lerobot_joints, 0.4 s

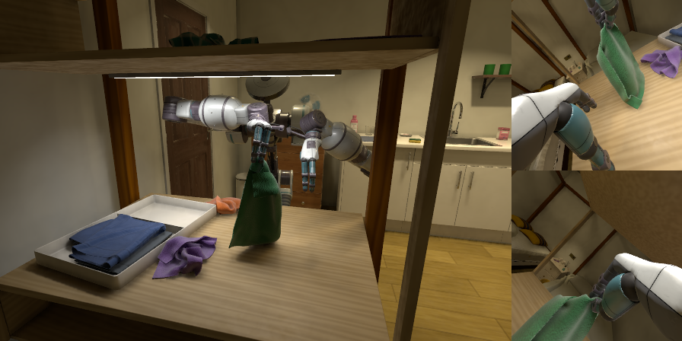R joints 136 23 -96 99 33 -68 74, 884 93 1167, 58 -3 -81, 79 26 56, 0, tips 19 45 152, 30 64 155, 6 63 155. L joints 85 51 -35 125 50 -103 52, 683 249 1033, 0 0 -100, -100 -8 0, 118, tips 21 11 153, 30 -127 154, 6 -128 154. Torso joints 378. Base. Camera 1790 268 1383, -94 -19 -27, -20 98 0
{"right_j1.pos": 136.2, "right_j2.pos": 23.3, "right_j3.pos": -95.7, "right_j4.pos": 99.5, "right_j5.pos": 32.6, "right_j6.pos": -67.9, "right_j7.pos": 74.1, "right_grip.pos": 0, "right_thumb_x.pos": 19.2, "right_thumb_y.pos": 44.9, "right_thumb_z.pos": 152.3, "right_index_x.pos": 30.1, "right_index_y.pos": 63.7, "right_index_z.pos": 155.2, "right_middle_x.pos": 6.5, "right_middle_y.pos": 63.4, "right_middle_z.pos": 155.0, "left_j1.pos": 85.5, "left_j2.pos": 51.3, "left_j3.pos": -35.1, "left_j4.pos": 124.9, "left_j5.pos": 50.5, "left_j6.pos": -103.1, "left_j7.pos": 52.3, "left_grip.pos": 99, "left_thumb_x.pos": 21.1, "left_thumb_y.pos": 11.1, "left_thumb_z.pos": 152.7, "left_index_x.pos": 30.2, "left_index_y.pos": -126.6, "left_index_z.pos": 154.5, "left_middle_x.pos": 6.3, "left_middle_y.pos": -127.7, "left_middle_z.pos": 154.0, "t1.pos": 378.3, "forward.pos": 0.0, "left.pos": 0.0, "turn_left.pos": 0.0}

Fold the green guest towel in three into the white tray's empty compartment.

{"right_j1.pos": 138.4, "right_j2.pos": 27.8, "right_j3.pos": -96.8, "right_j4.pos": 107.5, "right_j5.pos": 25.7, "right_j6.pos": -69.6, "right_j7.pos": 75.5, "right_grip.pos": 0, "right_thumb_x.pos": 25.0, "right_thumb_y.pos": 76.3, "right_thumb_z.pos": 139.5, "right_index_x.pos": 28.2, "right_index_y.pos": 39.0, "right_index_z.pos": 143.7, "right_middle_x.pos": 6.6, "right_middle_y.pos": 51.8, "right_middle_z.pos": 148.4, "left_j1.pos": 85.5, "left_j2.pos": 51.3, "left_j3.pos": -35.2, "left_j4.pos": 124.8, "left_j5.pos": 50.3, "left_j6.pos": -103.1, "left_j7.pos": 52.3, "left_grip.pos": 99, "left_thumb_x.pos": 21.3, "left_thumb_y.pos": 10.5, "left_thumb_z.pos": 153.0, "left_index_x.pos": 30.1, "left_index_y.pos": -126.7, "left_index_z.pos": 155.0, "left_middle_x.pos": 6.3, "left_middle_y.pos": -127.5, "left_middle_z.pos": 154.0, "t1.pos": 379.0, "forward.pos": 0.1, "left.pos": -0.1, "turn_left.pos": 0.0}
